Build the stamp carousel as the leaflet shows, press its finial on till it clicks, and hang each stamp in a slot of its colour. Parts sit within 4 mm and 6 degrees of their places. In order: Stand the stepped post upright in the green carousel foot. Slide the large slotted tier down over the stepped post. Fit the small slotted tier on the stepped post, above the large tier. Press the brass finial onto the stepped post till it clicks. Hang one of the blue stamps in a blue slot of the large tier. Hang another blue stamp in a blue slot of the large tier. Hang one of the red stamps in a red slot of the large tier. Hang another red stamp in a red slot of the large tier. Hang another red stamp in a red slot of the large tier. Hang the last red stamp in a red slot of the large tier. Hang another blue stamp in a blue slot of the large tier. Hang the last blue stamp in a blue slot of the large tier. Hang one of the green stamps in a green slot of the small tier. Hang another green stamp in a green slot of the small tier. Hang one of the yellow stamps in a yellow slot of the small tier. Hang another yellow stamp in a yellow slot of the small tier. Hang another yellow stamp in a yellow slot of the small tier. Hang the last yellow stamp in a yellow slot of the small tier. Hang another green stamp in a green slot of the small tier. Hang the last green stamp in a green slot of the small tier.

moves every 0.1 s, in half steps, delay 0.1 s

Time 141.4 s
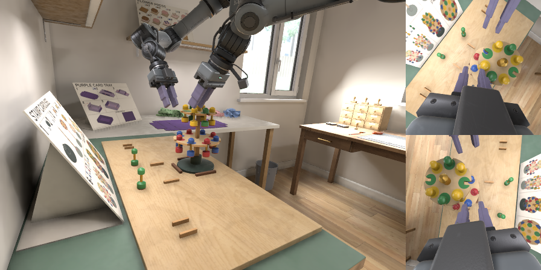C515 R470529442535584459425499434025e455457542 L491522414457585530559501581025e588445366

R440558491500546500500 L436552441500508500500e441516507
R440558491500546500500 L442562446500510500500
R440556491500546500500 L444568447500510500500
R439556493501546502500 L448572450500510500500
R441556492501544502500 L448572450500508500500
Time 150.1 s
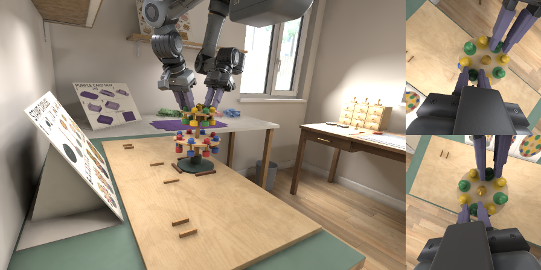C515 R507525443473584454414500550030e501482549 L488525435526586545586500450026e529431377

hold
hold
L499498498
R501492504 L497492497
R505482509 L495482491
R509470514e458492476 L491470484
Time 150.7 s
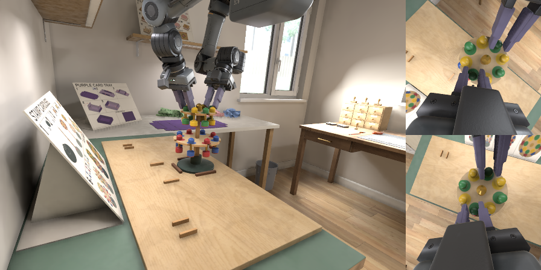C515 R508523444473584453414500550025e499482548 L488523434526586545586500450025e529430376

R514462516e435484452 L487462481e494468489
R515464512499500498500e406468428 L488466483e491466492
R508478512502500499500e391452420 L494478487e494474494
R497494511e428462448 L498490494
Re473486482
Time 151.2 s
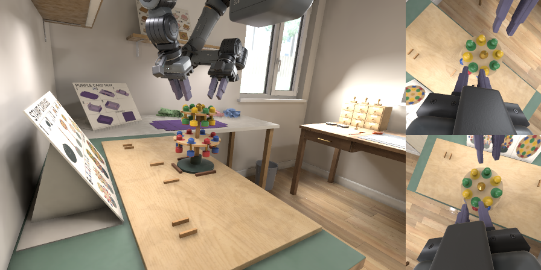C515 R510516448473584453414500550025e478473533 L485516430526586545586500450025e528423374

hold
hold
hold
hold
R504490499500500500540 L499492498500500500540
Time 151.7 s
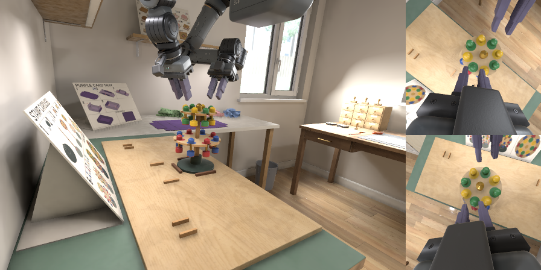C515 R510516448474585454414500550025e477473533 L485516430526586545586500450025e528423374

R504478501500500500540 L497480497500500500540
R499462504500500500540e421422427 L493460492498500501540
R504450511500500500540e426414436 L495448491499500498540e498454488
R504440513500500500527e441420450 L492440490500500500540e496442487
R506438513e456438470 L492438488500500500531e498440488
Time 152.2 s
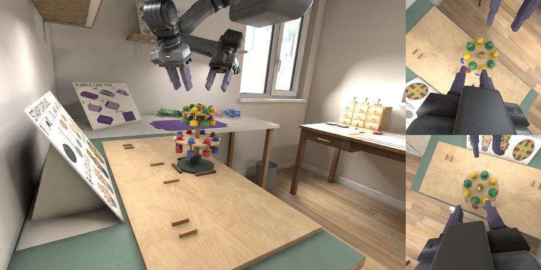C515 R511505450473584453414500550065e458453515 L484505428526586544586500450049e528414371

R506450513502500499500e473464490 L497452492e499454492
R503468508e487482498 L498468494
R501484504e494494502 L499484498
hold
R500500500
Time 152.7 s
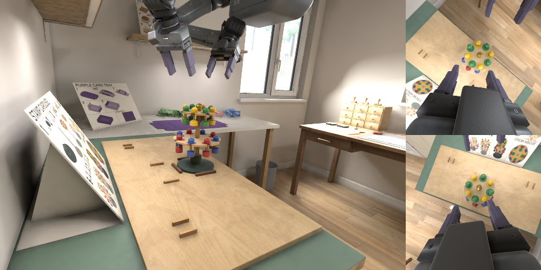C515 R512497452473585454414500550066e454447513 L483497427526586544586499450066e528408370

hold
hold
hold
hold
hold
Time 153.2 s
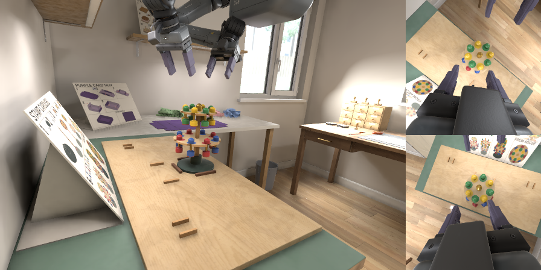C515 R512497452473585454414500550066e454447513 L483497427526586544586499450066e528408370

hold
hold
hold
hold
hold
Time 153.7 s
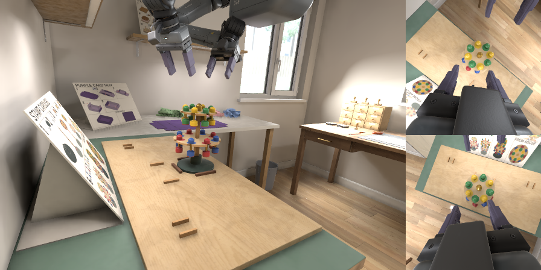C515 R512497452473585454414500550066e454447513 L483497427526586544586499450066e528408370

done
